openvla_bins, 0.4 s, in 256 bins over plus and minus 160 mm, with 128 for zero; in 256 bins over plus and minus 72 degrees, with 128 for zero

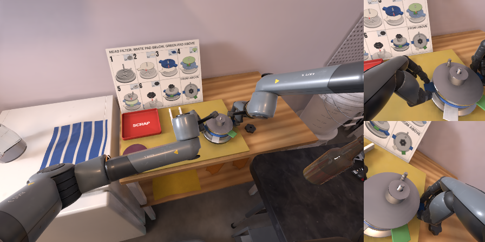R 230 0 732, 0 65 76, 3 -76 64, 11, tips 16 29 124, 25 63 126, 6 51 122, -14 42 57. L 82 26 711, 49 47 74, 35 67 -66, 9, tips 16 -26 123, 25 -59 125, 6 -45 64, -14 -43 56. Base. Head -5 50. Camera 628, 0 -64 -77

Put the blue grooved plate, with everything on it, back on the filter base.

128 129 130 128 128 128 1 128 128 128 128 129 128 128 128 127 128 128 128 128 130 130 128 128 128 0 128 134 131 129 122 133 128 128 128 128 128 128 128 128 128 128 128
